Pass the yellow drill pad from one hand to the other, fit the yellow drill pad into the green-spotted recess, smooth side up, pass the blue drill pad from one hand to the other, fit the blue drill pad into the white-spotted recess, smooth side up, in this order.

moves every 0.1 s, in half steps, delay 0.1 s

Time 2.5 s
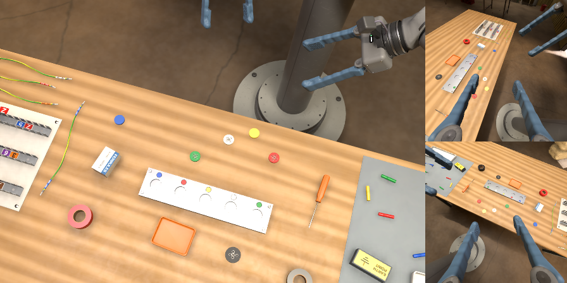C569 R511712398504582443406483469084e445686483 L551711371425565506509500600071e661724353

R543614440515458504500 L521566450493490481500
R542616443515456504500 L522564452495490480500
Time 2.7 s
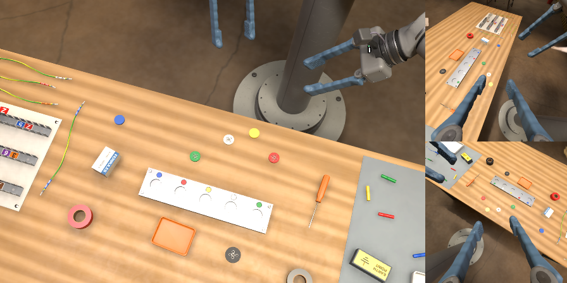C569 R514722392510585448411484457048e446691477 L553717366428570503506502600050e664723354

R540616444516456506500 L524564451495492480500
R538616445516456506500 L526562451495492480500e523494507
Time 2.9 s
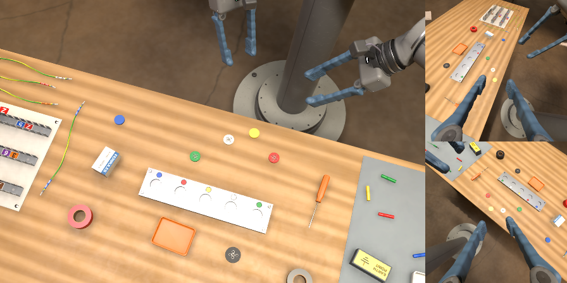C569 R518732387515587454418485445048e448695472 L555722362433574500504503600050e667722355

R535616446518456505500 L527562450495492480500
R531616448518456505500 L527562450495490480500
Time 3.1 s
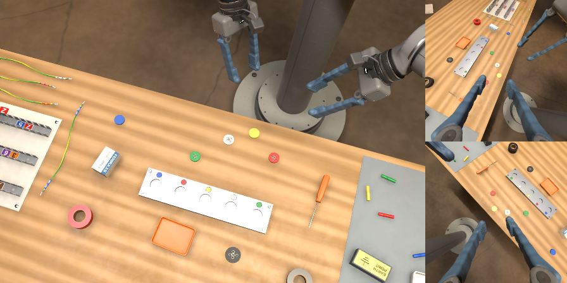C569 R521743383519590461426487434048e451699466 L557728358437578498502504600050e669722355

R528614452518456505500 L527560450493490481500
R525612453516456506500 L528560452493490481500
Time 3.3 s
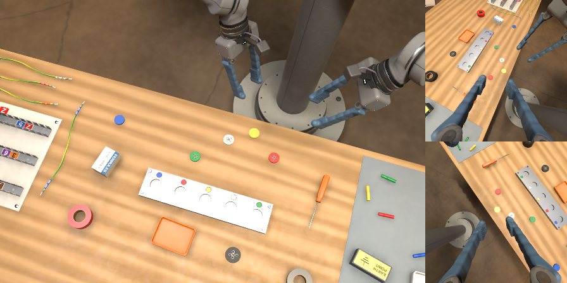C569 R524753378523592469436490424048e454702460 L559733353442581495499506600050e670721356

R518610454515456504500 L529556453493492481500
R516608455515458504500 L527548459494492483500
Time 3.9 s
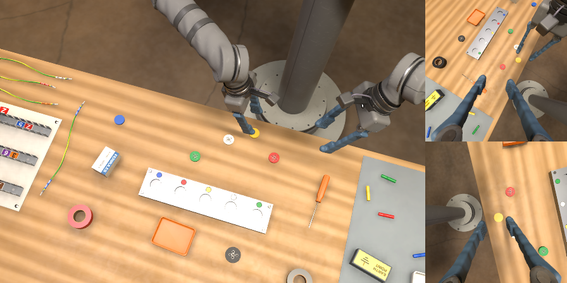C569 R527777368527596490466500406048e465708445 L565744344453588489495510599050e673719356

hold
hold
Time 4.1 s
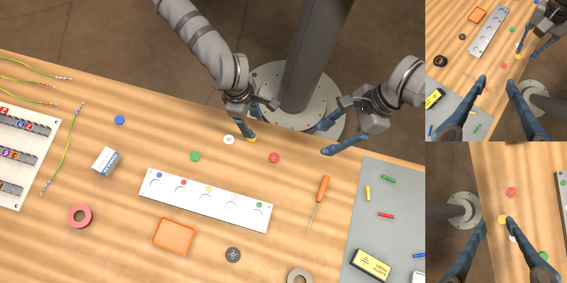C569 R527778368526596492467501405048e466708444 L565745343454588488494511599050e673719356

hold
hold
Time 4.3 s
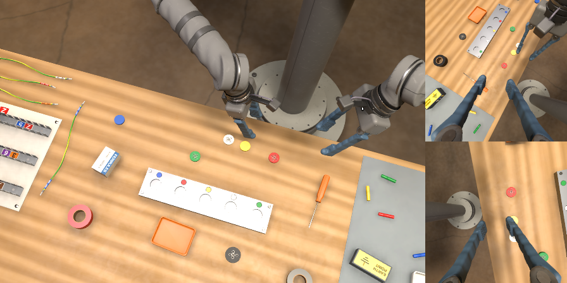C569 R527778368526596491467500405048e466708444 L565745343454588488494511599050e673719356

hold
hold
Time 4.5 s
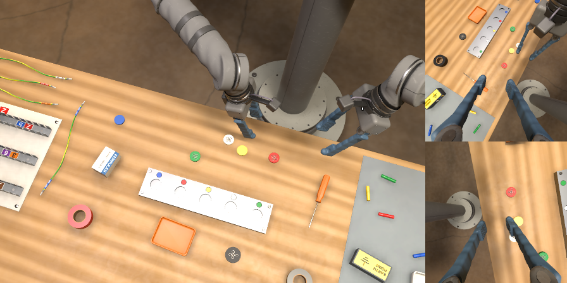C569 R527778368526596491467500406048e466708444 L565745343454588488494511599050e673719356

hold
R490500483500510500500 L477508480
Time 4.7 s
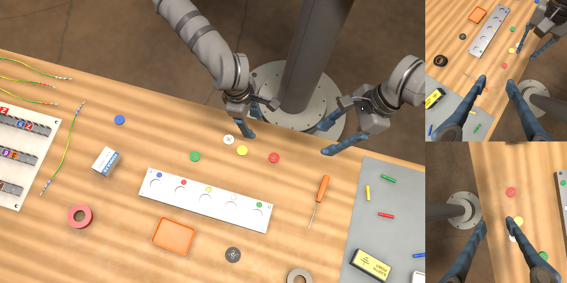C569 R527778368526596491467500406048e466708444 L565745343454588488494511599050e673719356

R480500467500520500500 L456516458
R471502452500528500500 L445520448
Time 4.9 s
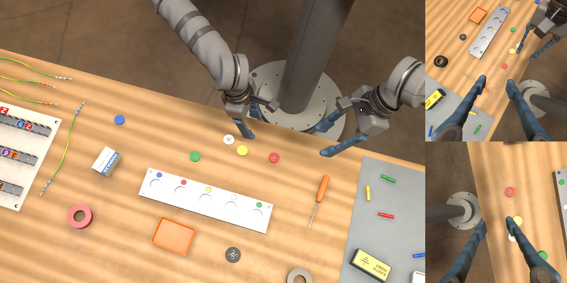C569 R526778365526596490463500407048e466708444 L562746340454588488494511599050e670720355

R467502449500532500500 L451518452
R469502453498530501500 L470510470
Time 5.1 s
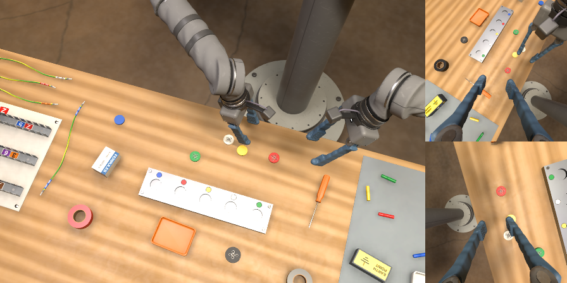C569 R523778361525596488454501411048e467708442 L558748336454588488495510599050e665721353

R473502460498526501500 L486504484e481510498
R481500474498516501500 L496502495
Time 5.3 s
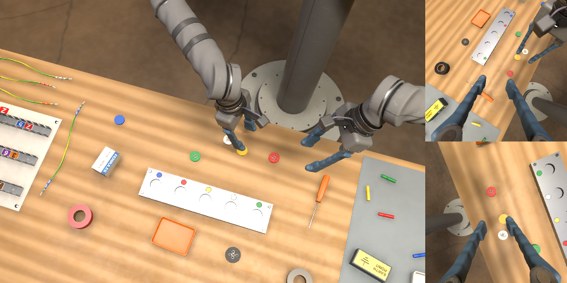C569 R520778357524596486447500415048e468709441 L556748334454588488494510599050e663721353

hold
hold
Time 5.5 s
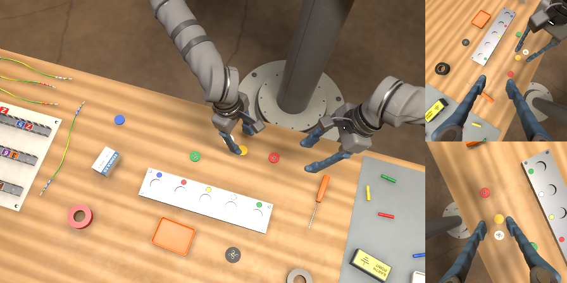C569 R519778356523596485444500417048e469709441 L556749334454588488494510599050e663722353

hold
hold
hold
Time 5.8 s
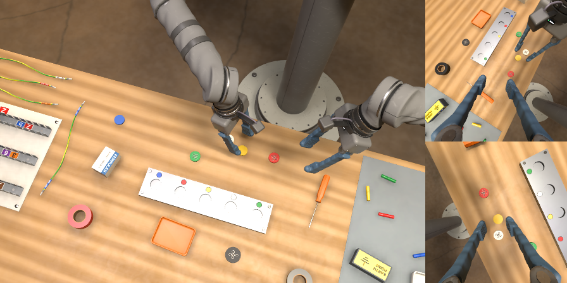C569 R519778356523596484444500417048e469709441 L556749334454588488494511599050e663722353

hold
R501512497508500512500
R504524494515500522500
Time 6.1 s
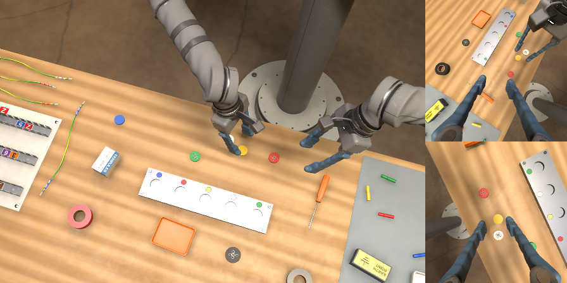C569 R519779356521597485444500417048e469708440 L556749334454588488494511599050e663722353

R507532490521500532500
R503534492522502534500
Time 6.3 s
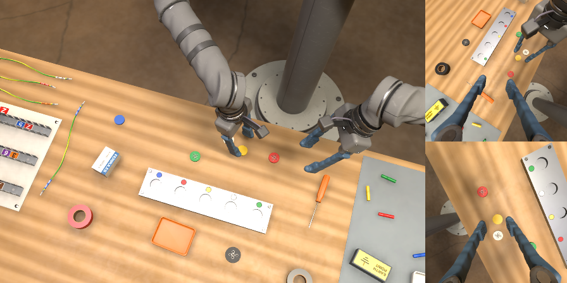C569 R520782355513599491444500417048e474706435 L556749334454588488494511599050e663722353

R500532491517502527500
R501534493511500519500
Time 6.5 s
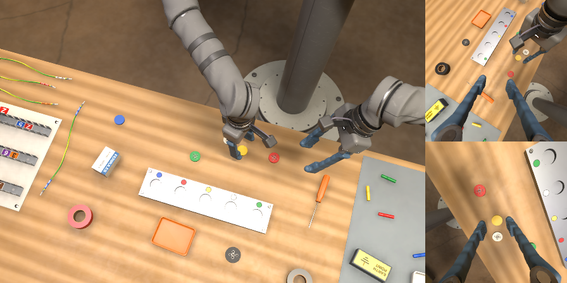C569 R520785354504600498444500417048e480704429 L556749334454588488494511599050e663722353

R500530496
R502524499502500504477e515518495
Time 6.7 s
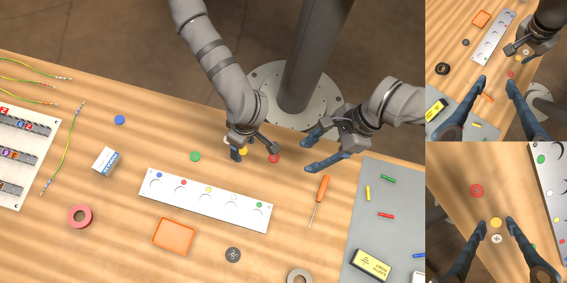C569 R520788354500600500444500417048e483705427 L556749334454588488494511599050e663722353

R500514500
R500508500
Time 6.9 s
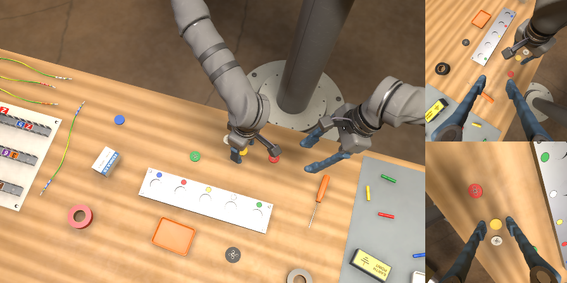C569 R520789354500600500444500417048e484706427 L556749334454588488494511599050e663722353

hold
hold
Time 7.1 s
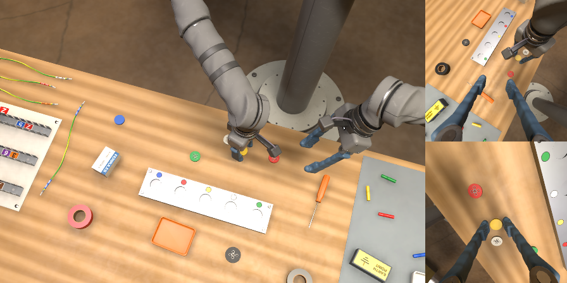C569 R520789354500600500444500417027e484706427 L556748334454588488494511599050e663722353

R500504500 L500500500
R500500500
R500494500
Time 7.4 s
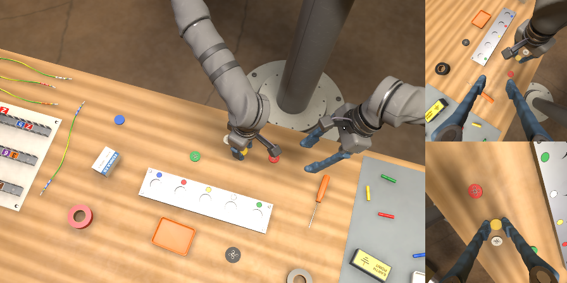C569 R520789353500600500444500417026e484706427 L556748334454588488494511599050e663722353

R500490500
R500490500
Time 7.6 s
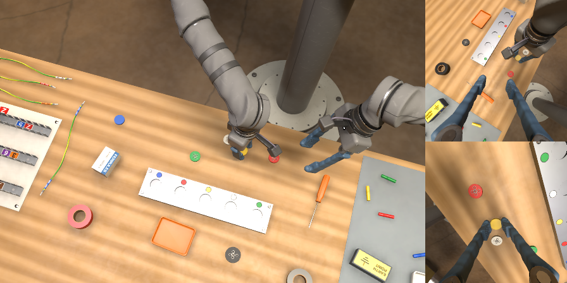C569 R520788354500600500444500417025e484706427 L556749334454588488494511599050e663722353

hold
hold
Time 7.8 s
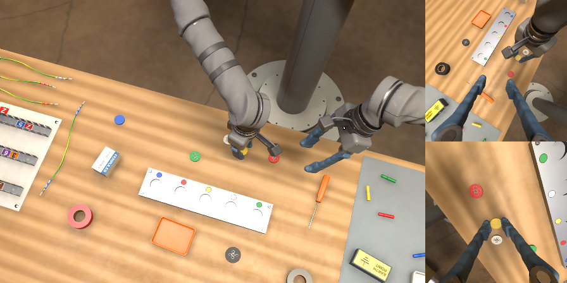C569 R520787354500600500444500417025e483705427 L556748334454588488494511599050e663722353

hold
R500498500500516500523
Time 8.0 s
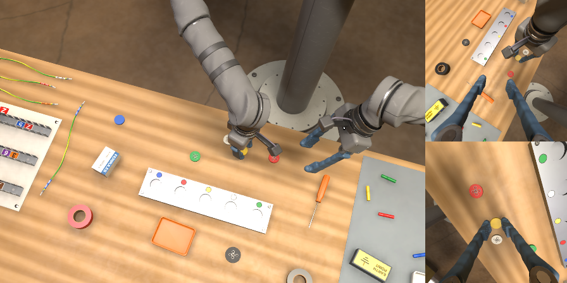C569 R520787354500600500444500417025e483705427 L556748334454588488494511599050e663722353

R500500500500530500500
R500504500500534500500
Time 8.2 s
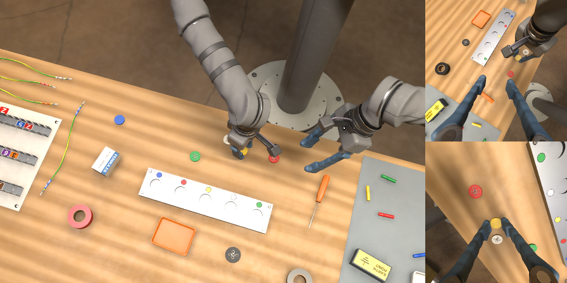C569 R520787353500600500438500422025e483705427 L556748334454588488494511599050e663722353

R500510500500528500500
R500512500500518500500
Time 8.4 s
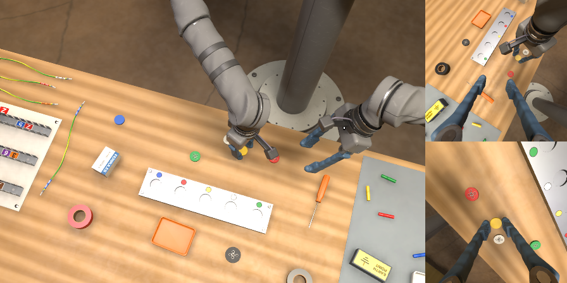C569 R520788353500600500430500428048e484706427 L556748334454588488494511599050e663722353

R500512500500512500478
R500508500
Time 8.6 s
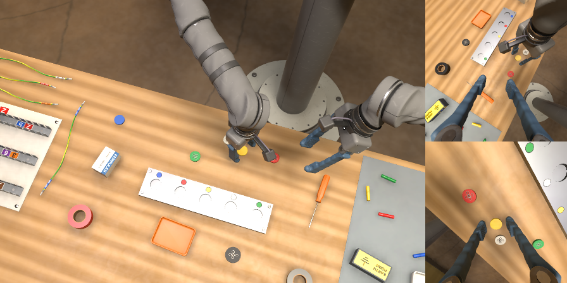C569 R520789354500600500428500431048e484707427 L556748334454588488494511599050e663722353

R500506500
hold
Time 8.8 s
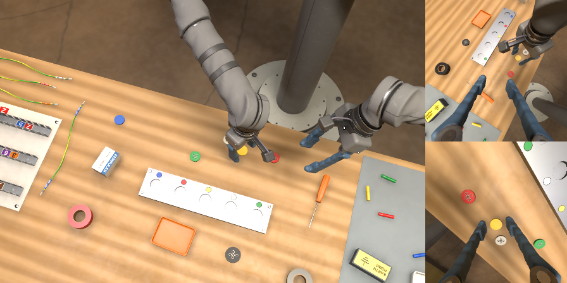C569 R520789353500600500427500432029e484707427 L556748334454588488494511599050e663722353

hold
R500500500502500499497
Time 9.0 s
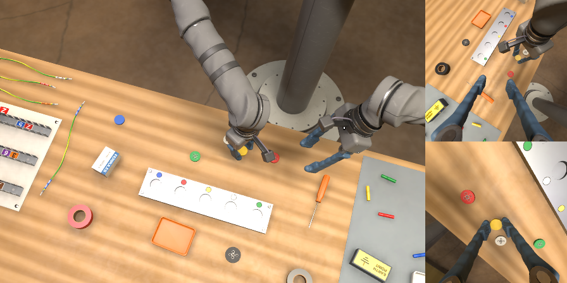C569 R520789353500600500427500432028e484707427 L556748334454588488494511599050e663722353

R500498500
R500490500
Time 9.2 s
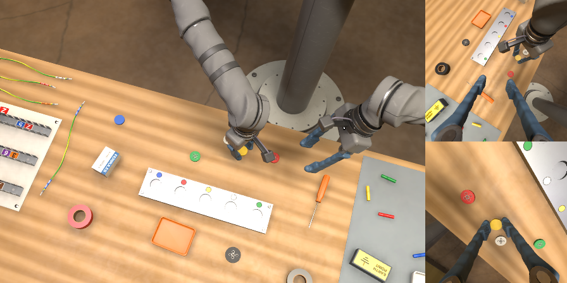C569 R520789353500600500427500432028e484707427 L556748334454588488494511599050e663722353

R500486500
R500486500
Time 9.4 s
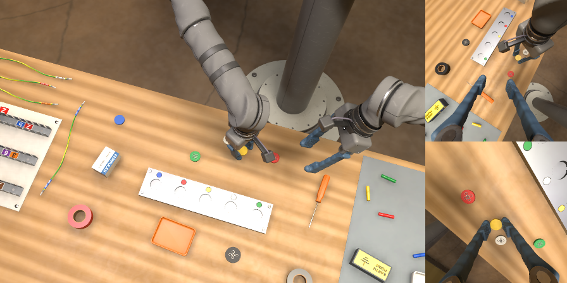C569 R520788354500600500427500432028e484706427 L556748334454588488494511599050e663722353

hold
hold
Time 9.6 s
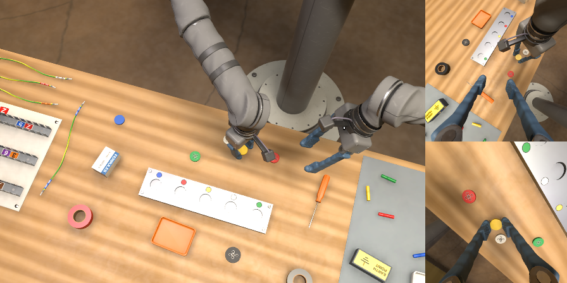C569 R520787354500600500427500432028e484706427 L556748334454588488494511599050e663722353

hold
R501488497499502498500
R504478494500506496500
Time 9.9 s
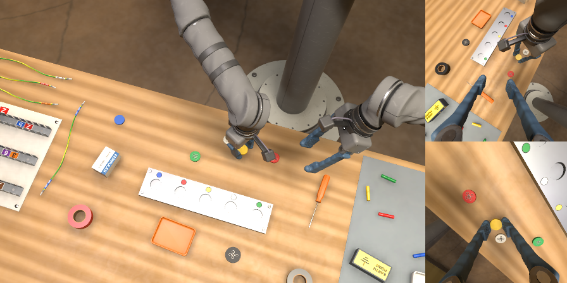C569 R520787354500600500427500432028e484706427 L556748334454588488494511599050e663722353

R507470486503514488500
R508468479504524480500
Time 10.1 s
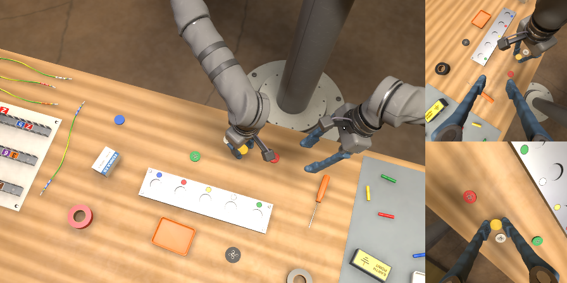C569 R520785353502600500425501434028e484705427 L556748334454588488494511599050e663722353

R510470469506532475500
R514472463504536471500
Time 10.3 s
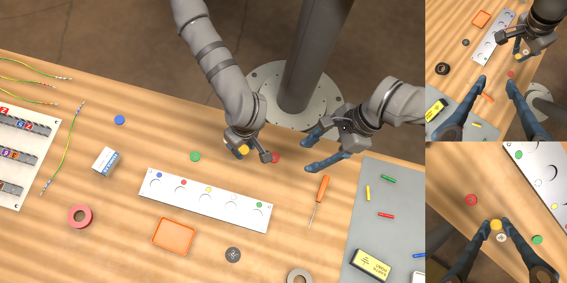C569 R521782351508600501421507440028e484705426 L556749334454588488494511599050e663722353

R517476457506536471500
R517480452504536471500 L496504500
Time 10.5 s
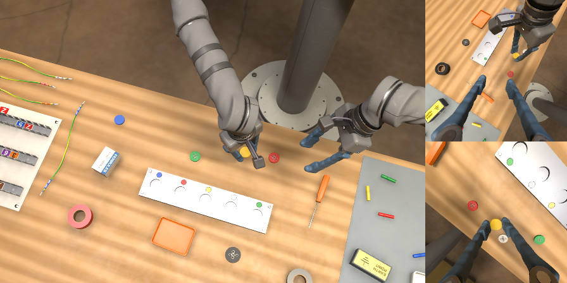C569 R522779347517599502415515449028e486706425 L556748334454588488494511599050e663722353

R518480450504536471500 L473520495
R519480447505536473500 L448538489
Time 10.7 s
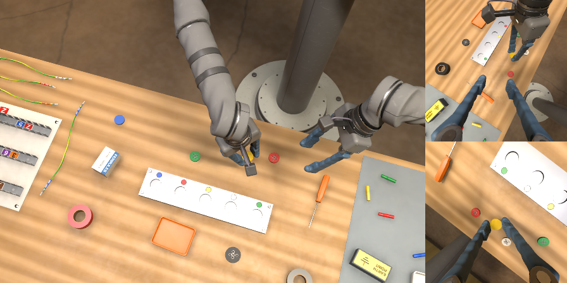C569 R524778343525597501412524459028e490706423 L555749334454588488494511599050e662723353

R519480445505536473500 L424558484
R519480447505534473500 L413566483
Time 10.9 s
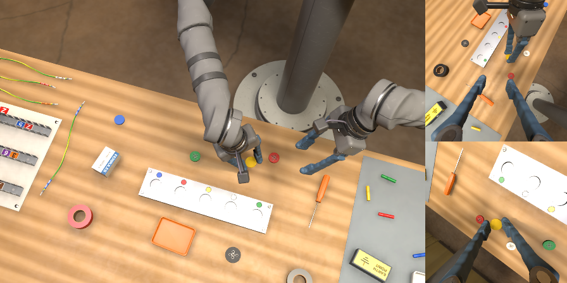C569 R525776339534594500411532469028e495706420 L550753333454588488494510599050e656725353

R517480452505534473500 L407572484e418530499
R514482458504530476500 L407572486e421520497
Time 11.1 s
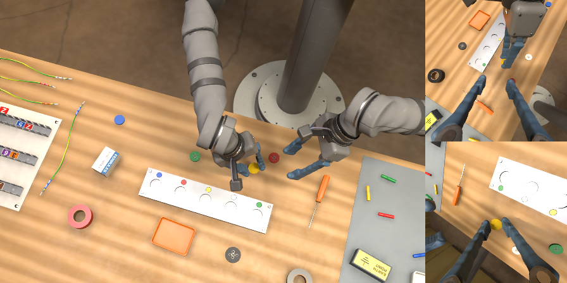C569 R527774334541591498411540479028e500705418 L542759332454588489495510599050e649728353

R509486472501520484500 L420562489e431514499
L434550491e446508498
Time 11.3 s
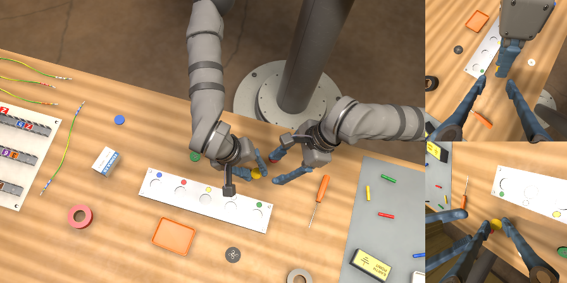C569 R528772331548588495413547488028e504705416 L534765330454588489495510599050e642729352

R500498496499504498500 L453536493e462502498
L467526495e477498498
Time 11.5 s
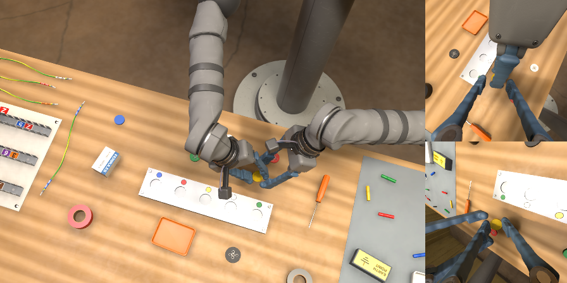C569 R528772330549587494413548490028e504705416 L529769330454588488495510599050e638730352

L483514497
hold
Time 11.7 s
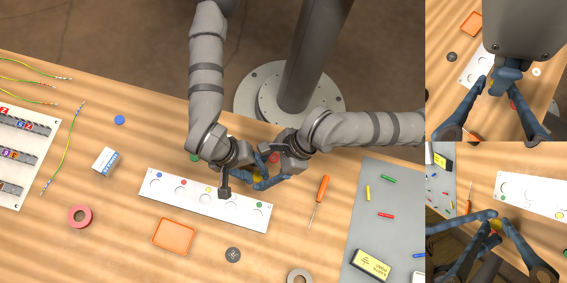C569 R528772330549587494413548490028e504705416 L526771329454588488494510599050e637730352

hold
L500500500500500500476
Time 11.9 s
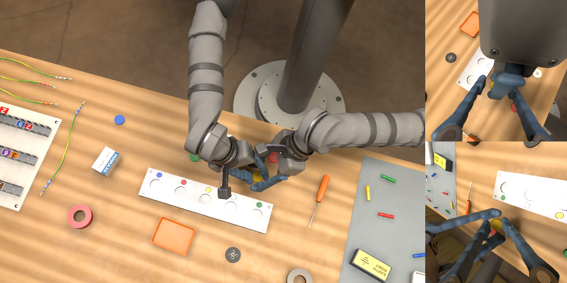C569 R528772330549587494413548490028e504705416 L526771329454588488494511599050e637730352

hold
hold
hold
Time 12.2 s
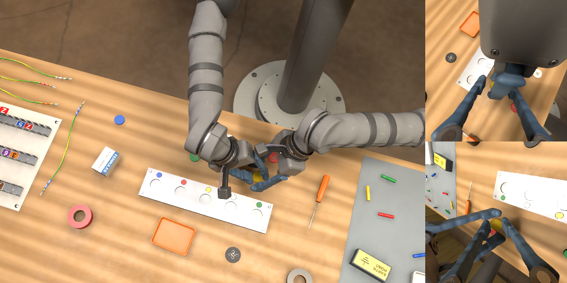C569 R528772330549587494413548490028e504705416 L526772329454588488494511599034e637730352

hold
hold
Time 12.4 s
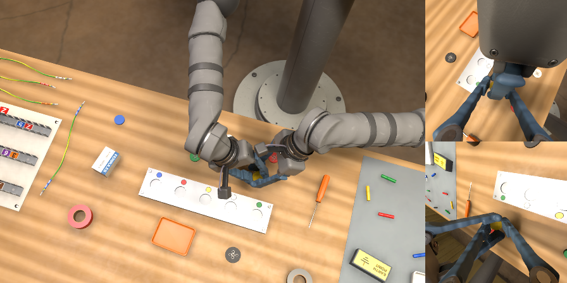C569 R528772330549587494413548490028e504705416 L526772329454588488494510599029e637730352

hold
L500500500500500500496
hold
hold
R500500500500500500534
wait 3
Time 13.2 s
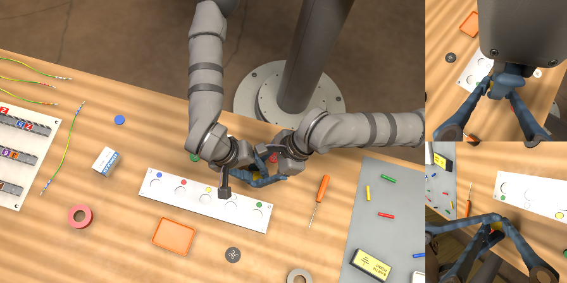C569 R528772330549587494413548490037e504705416 L526772329454588488494510599029e637730352

hold
hold
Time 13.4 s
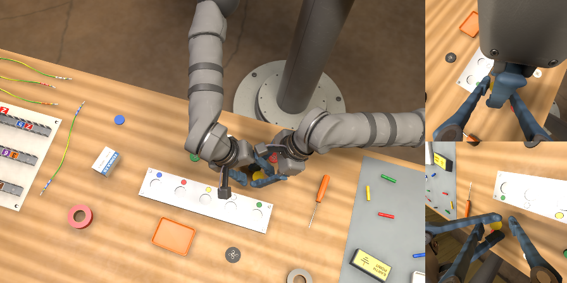C569 R528772330549587494413548490062e504705416 L526772329454588488494510599029e637730352

R496490500
R485470500
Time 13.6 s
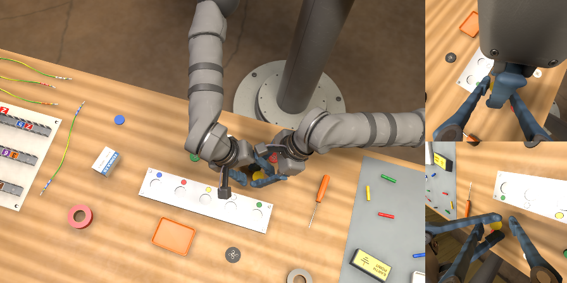C569 R528772330549587494413548490062e504705416 L526772329454588488494510599029e637730352

R468450506
R449434513498498501500
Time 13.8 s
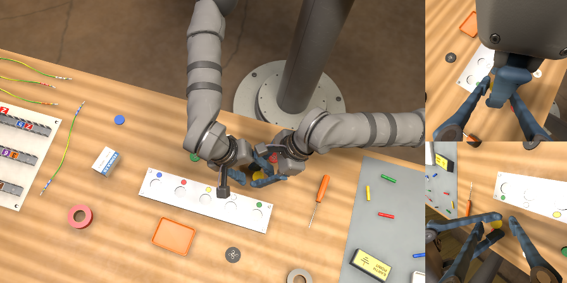C569 R526768330549587494413548490062e501703417 L526772329454588488494510599029e637730352

R435440521495490503500 L506500493501492502500
R428458529487478506500 L519500480504480505500
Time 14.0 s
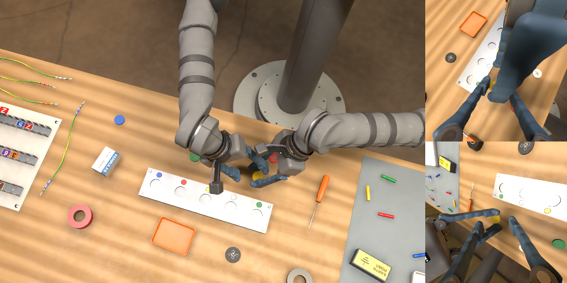C569 R521762331548587493413547488062e495700419 L526772329454588488493510599029e637730352

R421480539482468508486 L530502460506470508500
R408492549480464509500 L532506441508462512500
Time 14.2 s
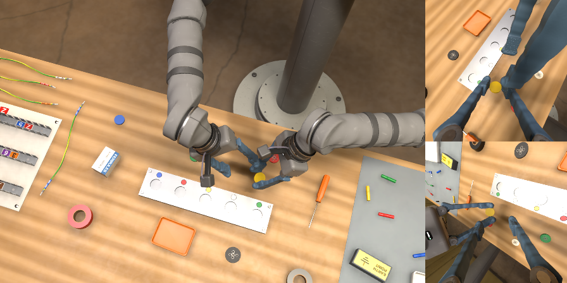C569 R514760334547588493413544478062e489700422 L528772326453587486485508599029e639731353

R396494557481462511500e415504559 L525512431508460512500
R389496560481464511500 L520522429508458512500e515512508
